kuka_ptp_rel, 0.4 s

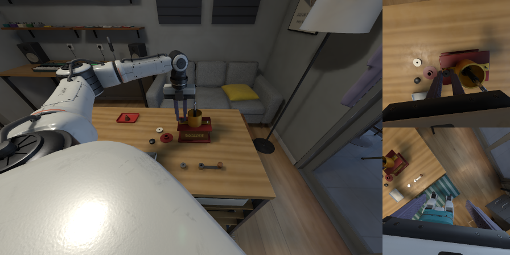R joints 153 10 -116 76 -29 99 -124, 370 -40 435, 0 0 -100, 0 -100 0, 128. L joints 93 76 -90 94 91 -93 66, 433 462 121, 0 0 -100, 74 -67 0, 23. Torso joints 393. Base. Head 47 42. Camera 127 61 509, 51 54 -67, 73 -68 0

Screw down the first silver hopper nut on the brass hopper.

R: PTP_REL {A1 -0.01, A2 0.03, A3 0.00, A4 0.09, A5 -0.02, A6 -0.06, A7 0.03}
L: PTP_REL {A1 -2.06, A2 -0.13, A3 2.37, A4 0.20, A5 -0.79, A6 -0.59, A7 -49.56}
L: GRIP(0.0)
